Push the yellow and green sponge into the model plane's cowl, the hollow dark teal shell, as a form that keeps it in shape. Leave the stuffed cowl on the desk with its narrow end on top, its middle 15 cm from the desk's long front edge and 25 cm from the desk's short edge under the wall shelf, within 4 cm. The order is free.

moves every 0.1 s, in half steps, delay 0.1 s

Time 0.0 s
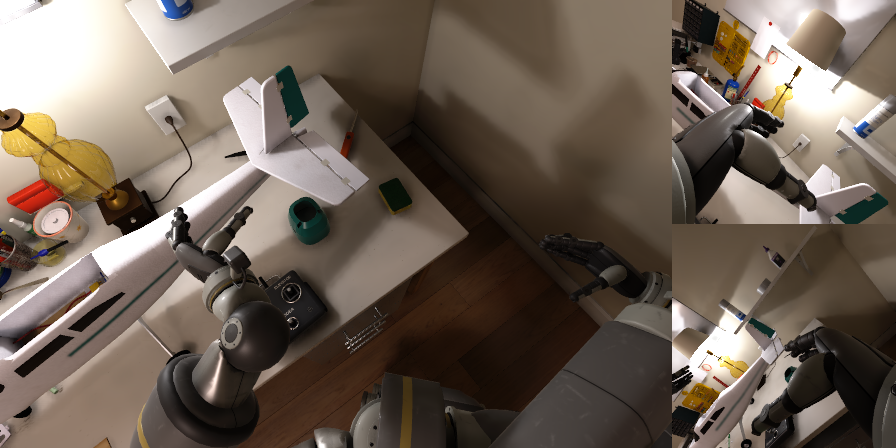C566 R581648292401500488488513598081t513490603i518589604m503590605r489590602l476588586e634719245 L449614303503532595600494499081t513510603i518411604m503411605r489410602l476412586e431634204

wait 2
L503500503499502501500
L510498507497504503500
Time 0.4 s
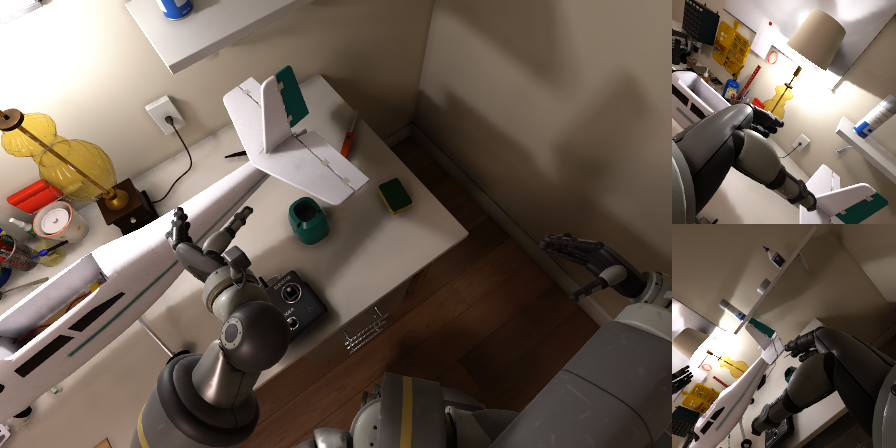C566 R581648292401500488488513598081t513490603i518589604m503590605r489590602l476588586e634719245 L449614303503532595600494499081t513510603i518411604m503411605r489410602l476412586e431634204

L516498513497506506500
L523498517496508507500e497484517
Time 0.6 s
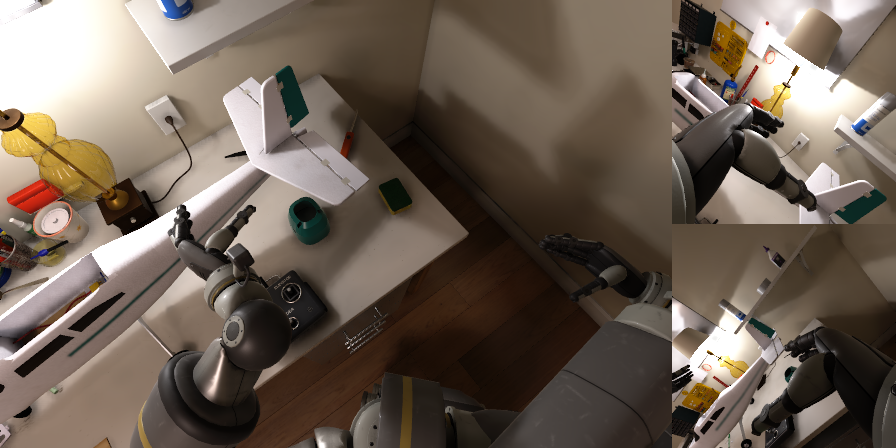C566 R581648292401500488488513598081t513490603i518589604m503590605r489590602l476588586e634719245 L450614304504533594600495498081t513510603i518411604m503411605r489410602l476412586e430634205

L528498520493510510500e497480523
L533500524492512511500e496480530
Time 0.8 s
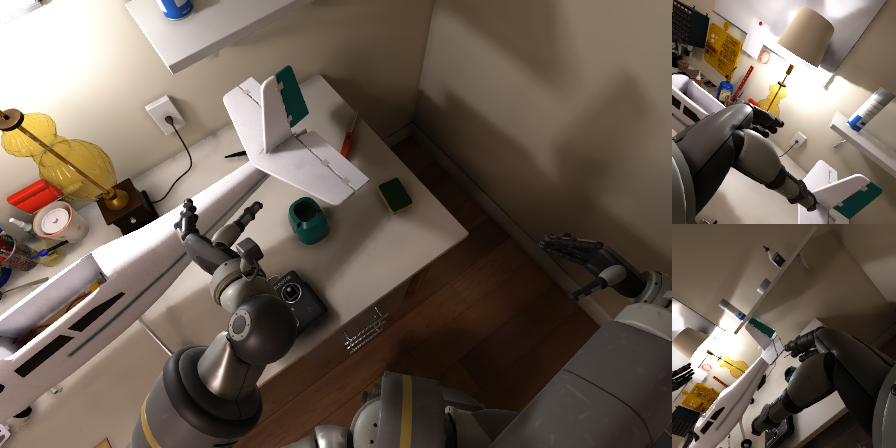C566 R581648292401500488488513598081t513490603i518589604m503590605r489590602l476588586e634719245 L453614306506534594600497495081t513510603i518411604m503411605r489410602l476412586e430632207

L538502529490514513500e495482537
L544504532490518513500e496482541
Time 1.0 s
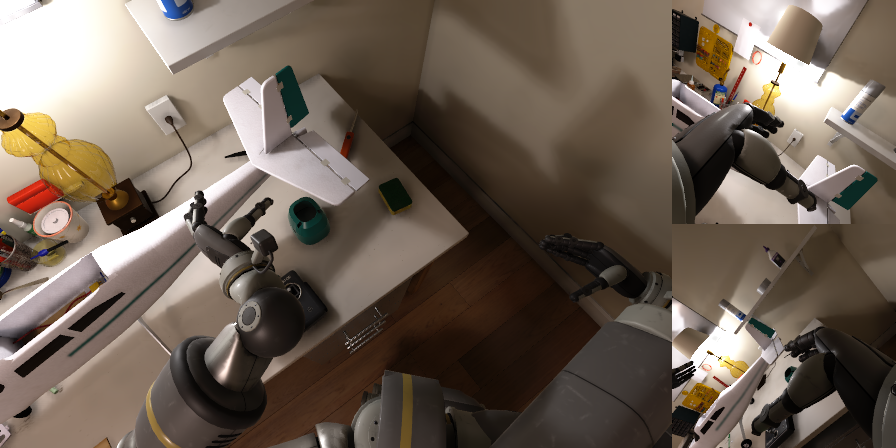C566 R581648292401500488488513598081t513490603i518589604m503590605r489590602l476588586e633719245 L457614309509538592599503489081t513510603i518411604m503411605r489410602l476412586e430630210

L551508534489520514500e496484547
L554510534489522514500e496486552
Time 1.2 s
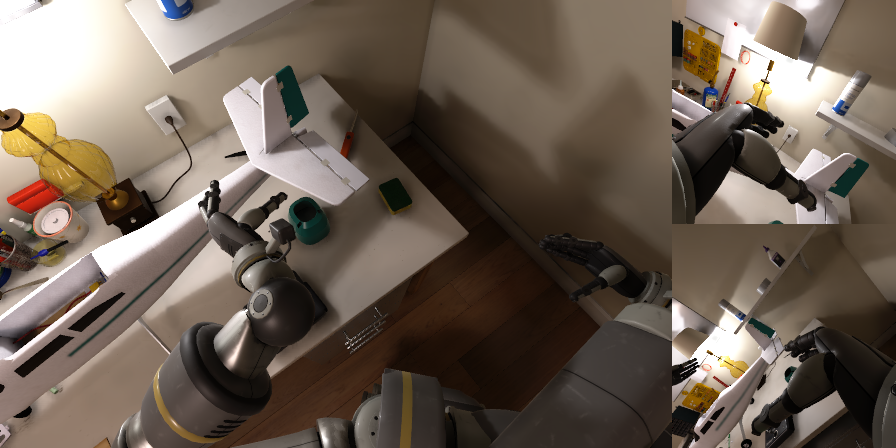C566 R581648292401500488488513598081t513490603i518589604m503590605r489590602l476588586e633719245 L462615312513543590598507482081t513510603i518411604m503411605r489410602l476412586e429628215

L555516535487522513500e496490555
L557520534489524511500
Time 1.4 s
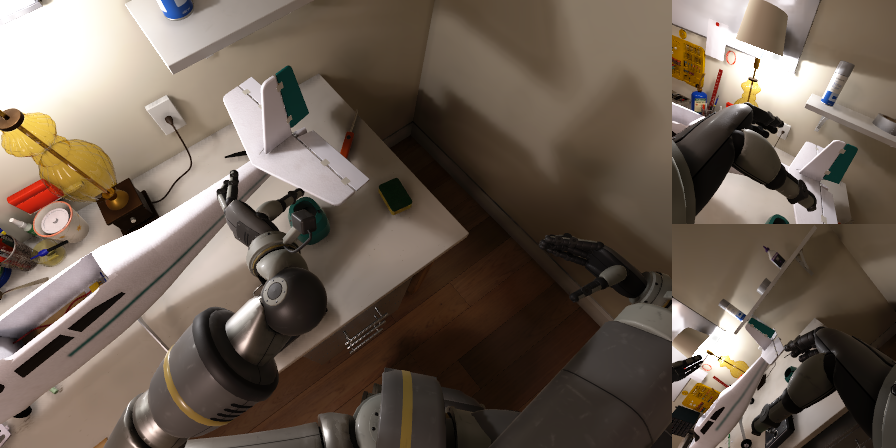C566 R581648292401500488488513598081t513490603i518589604m503590605r489590602l476588586e634719245 L468616316518547586596511474081t513510603i518411604m503411605r489410602l476412586e429627220

L560524534487526510500
L558528532487526510500
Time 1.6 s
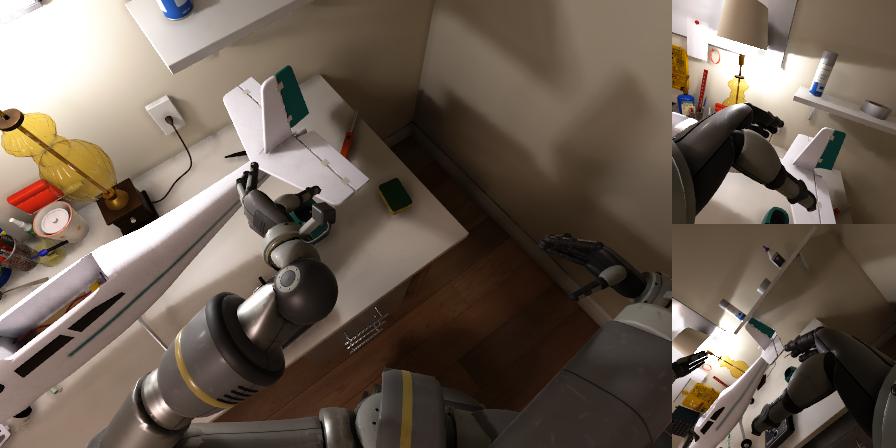C566 R581648292401500488488513598081t513490603i518589604m503590605r489590602l476588586e634719245 L475619319523552582593514465081t513510603i518411604m503411605r489410602l476412586e428626227

L554532528486526509500e499516561
L552536524486526506500e498528559
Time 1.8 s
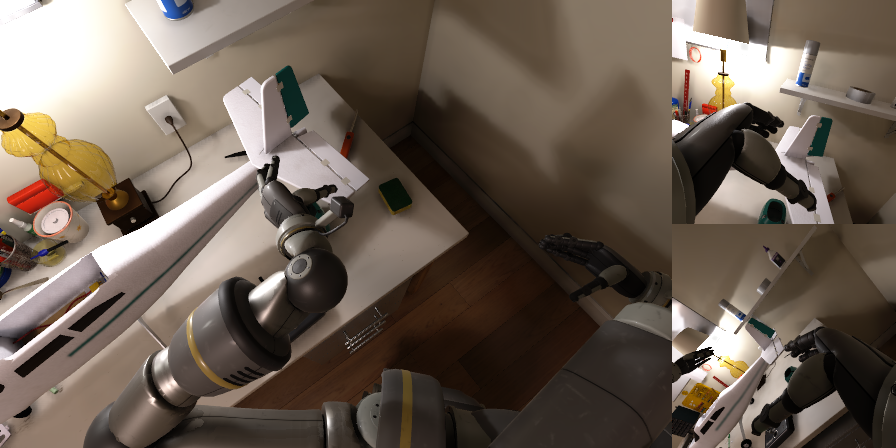C566 R581648292401500488488513598081t513490603i518589604m503590605r489590602l476588586e634719245 L481622322529557577588515456081t513510603i518411604m503411605r489410602l476412586e428627233

L545538522486524503500e498534554
L540542520487524501500e499542547
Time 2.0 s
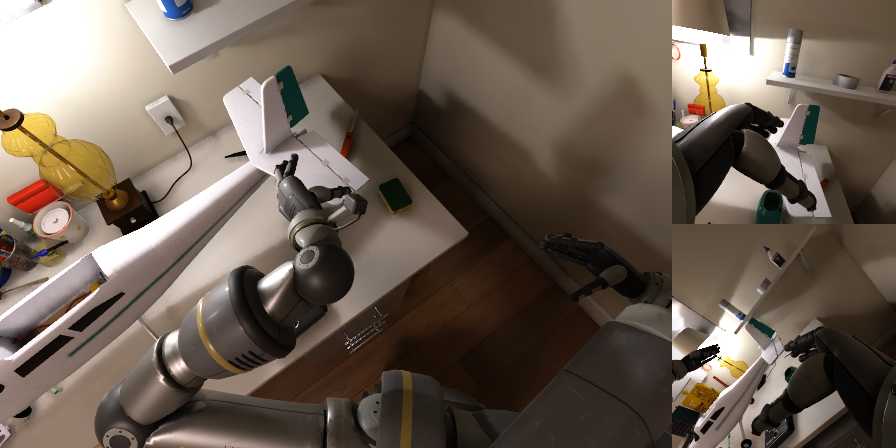C566 R581648292401500488488513598081t513490603i518589604m503590605r489590602l476588586e634719245 L487626325535562571584514447081t513510603i518411604m503411605r489410602l476412586e428629240

L533542515489522500500e499550541
L523542511487520499500e497554534
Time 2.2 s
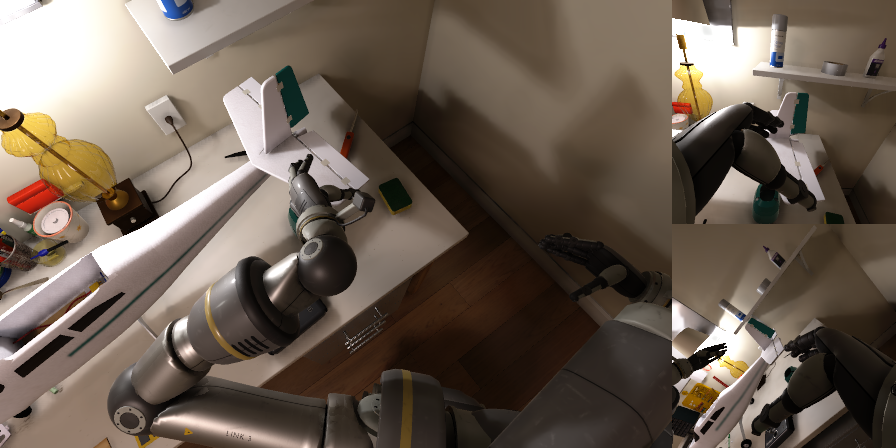C566 R581648292401500488488513598081t513490603i518589604m503590605r489590602l476588586e634719245 L490630326539564566580512441081t513510603i518411604m503411605r489410602l476412586e428633245

L513544510487516496500
L506544506489512494500e500562520
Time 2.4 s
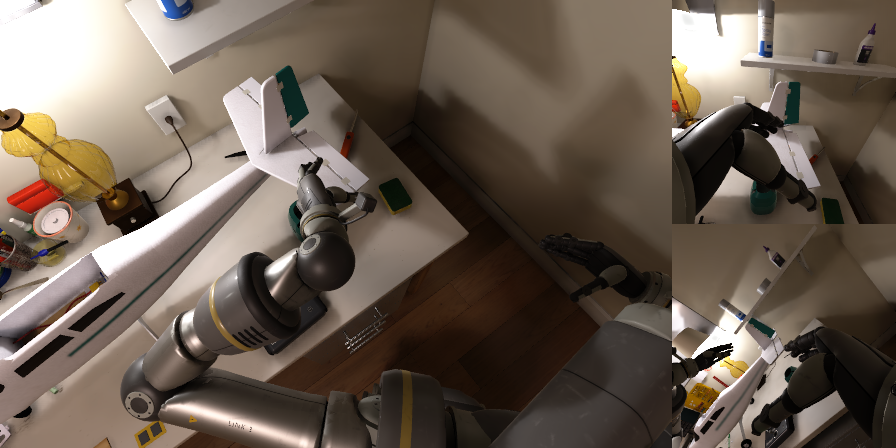C566 R581648292401500488488513598081t513490603i518589604m503590605r489590602l476588586e634719245 L493635327544567560575509435081t513510603i518411604m503411605r489410602l476412586e428639248

L499544504490510496500e500556508
L490544501490508496500e499558496
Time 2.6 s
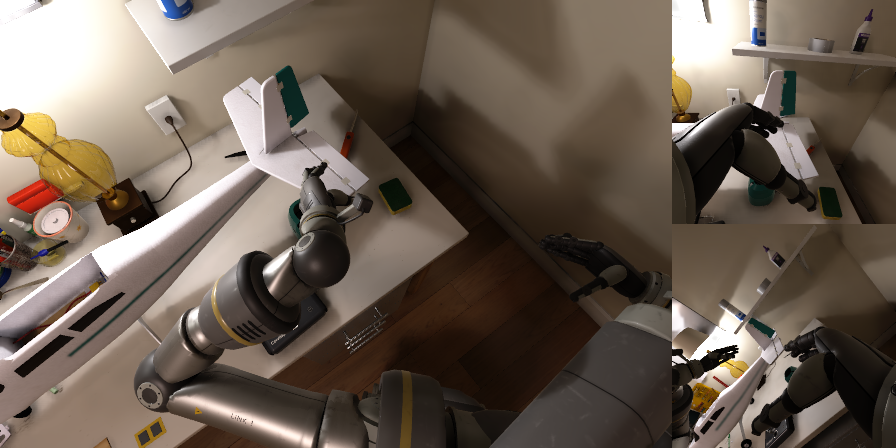C566 R581648292401500488488513598081t513490603i518589604m503590605r489590602l476588586e633719245 L494640328549569554572504430081t513510603i518411604m503411605r489410602l476412586e428646251

L482544499490506496500e500558489
L475542497490504496500e500552480
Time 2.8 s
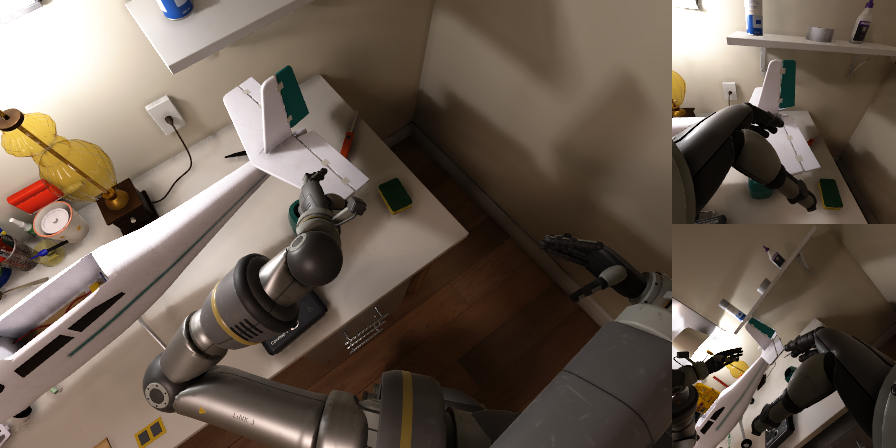C566 R581648292401500488488513598081t513490603i518589604m503590605r489590602l476588586e633719245 L492645328551570550570500428081t513510603i518411604m503411605r489410602l476412586e428652250

L472540495491502497500e500546475
L470538490491500497500e500540469
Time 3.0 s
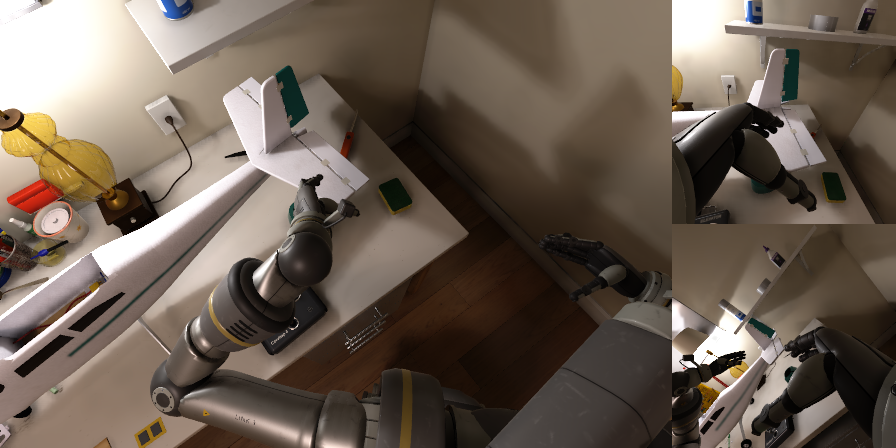C566 R581648292401500488488513598081t513490603i518589604m503590605r489590602l476588586e634719245 L490649327552571547569497428081t513510603i518411604m503411605r489410602l476412586e428658248

L466536489491498497500e501534467
L465534487492496500500e500530466
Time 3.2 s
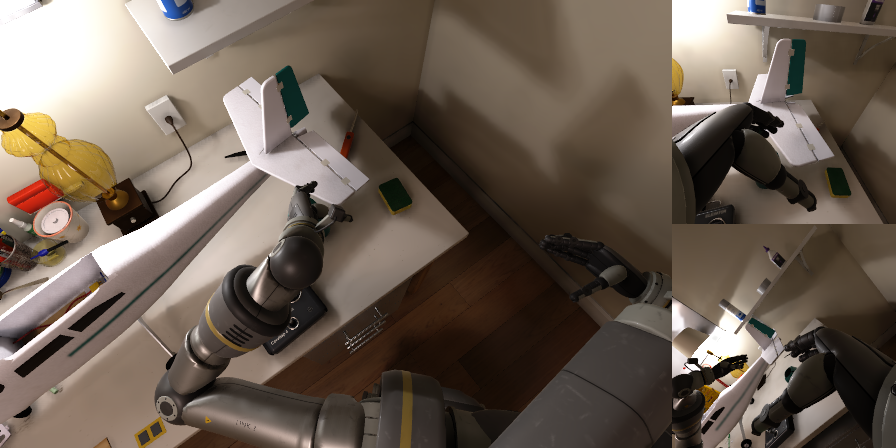C566 R581648292401500488488513598081t513490603i518589604m503590605r489590602l476588586e634719245 L486654326553572545569494428081t513510603i518411604m503411605r489410602l476412586e428662245

L466532489493496501500e500526466
L467526487494496500500e501520467
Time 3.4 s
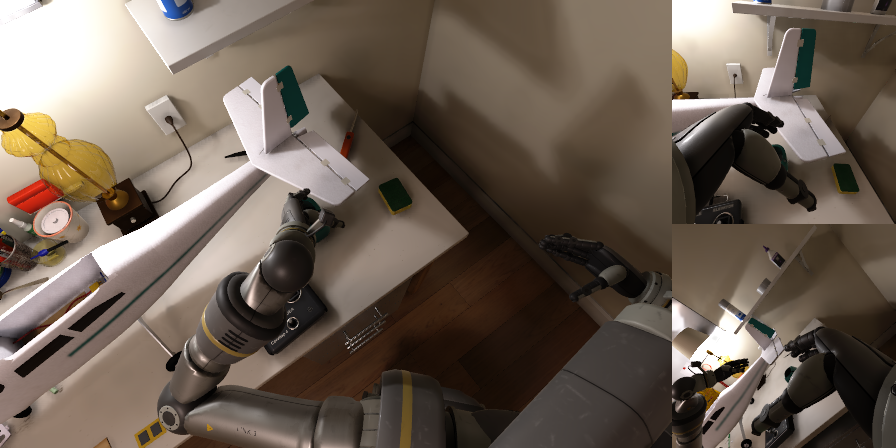C566 R581648292401500488488513598081t513490603i518589604m503590605r489590602l476588586e633719245 L482657325553573543570492429081t513510603i518411604m503411605r489410602l476412586e428666241

L469522486494496500500e501516470
L472520489496496501500e503512475
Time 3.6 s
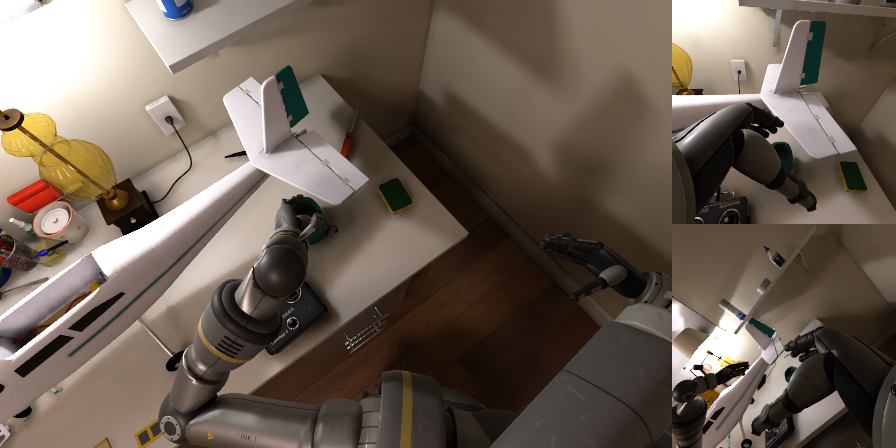C566 R581648292401500488488513598081t513490603i518589604m503590605r489590602l476588586e633719245 L479660323552574543571490430081t513510603i518411604m503411605r489410602l476412586e428668238

L476516490496496501500e500508475
L482512490496496501500
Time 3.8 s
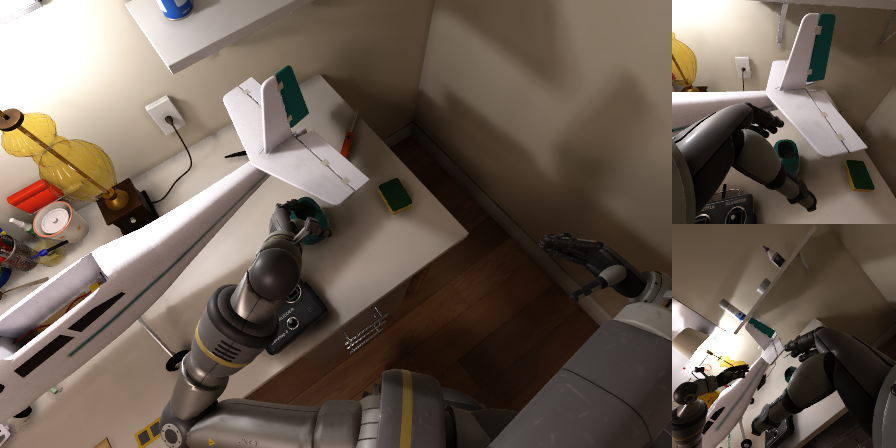C566 R581648292401500488488513598081t513490603i518589604m503590605r489590602l476588586e634719245 L476662322551575542572490431081t513510603i518411604m503411605r489410602l476412586e428669235

L487508493
hold
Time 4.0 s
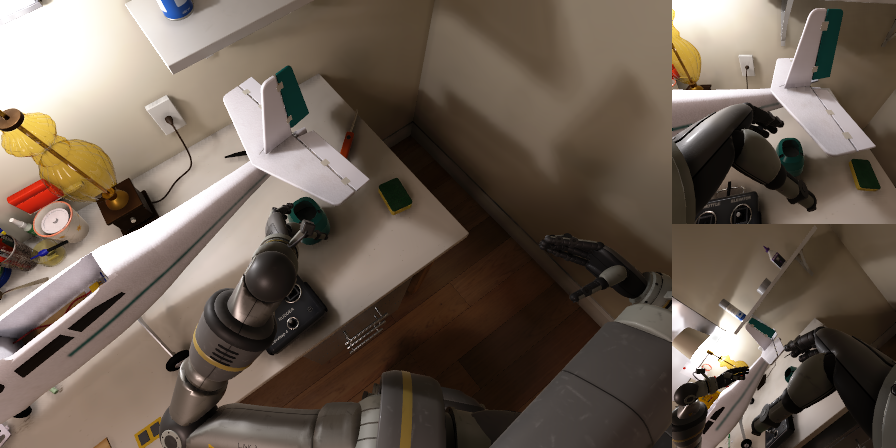C566 R581648292401500488488513598081t513490603i518589604m503590605r489590602l476588586e634719245 L474663321550576542573489432081t513510603i518411604m503411605r489410602l476412586e428670233

L497502500
hold
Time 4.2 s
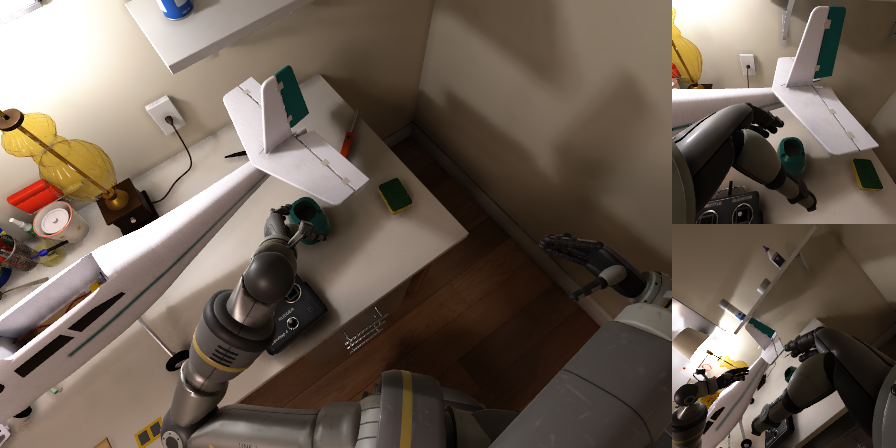C566 R581648292401500488488513598081t513490603i518589604m503590605r489590602l476588586e633719245 L473664321550576542573489433081t513510603i518411604m503411605r489410602l476412586e429671232

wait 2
Lt500501500i500499500
Lt500505498i500494497m500497498r500499499
